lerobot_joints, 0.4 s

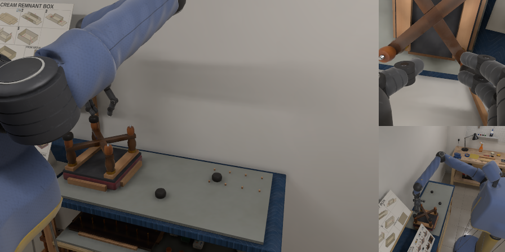R joints 109 9 -113 93 -69 17 78, 766 95 281, 1 0 -100, -10 99 0, 51, tips 0 -38 177, 15 36 178, -15 36 178. Torso joints 850. Base. Camera -352 -666 801, 87 27 -41, 30 -95 1
{"j1.pos": 108.9, "j2.pos": 8.9, "j3.pos": -113.1, "j4.pos": 93.3, "j5.pos": -68.8, "j6.pos": 16.7, "j7.pos": 78.1, "grip.pos": 34, "thumb_x.pos": 0.0, "thumb_y.pos": -37.8, "thumb_z.pos": 176.8, "index_x.pos": 15.2, "index_y.pos": 36.3, "index_z.pos": 178.1, "middle_x.pos": -15.2, "middle_y.pos": 36.1, "middle_z.pos": 177.8, "t1.pos": 849.8, "forward.pos": 0.0, "left.pos": 0.0, "turn_left.pos": 0.0}

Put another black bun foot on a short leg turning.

{"j1.pos": 111.3, "j2.pos": 15.3, "j3.pos": -118.2, "j4.pos": 103.3, "j5.pos": -63.6, "j6.pos": 14.3, "j7.pos": 50.8, "grip.pos": 34, "thumb_x.pos": 0.0, "thumb_y.pos": -37.2, "thumb_z.pos": 176.9, "index_x.pos": 15.2, "index_y.pos": 36.5, "index_z.pos": 178.0, "middle_x.pos": -15.2, "middle_y.pos": 36.1, "middle_z.pos": 177.7, "t1.pos": 849.6, "forward.pos": 0.0, "left.pos": 0.0, "turn_left.pos": 0.0}
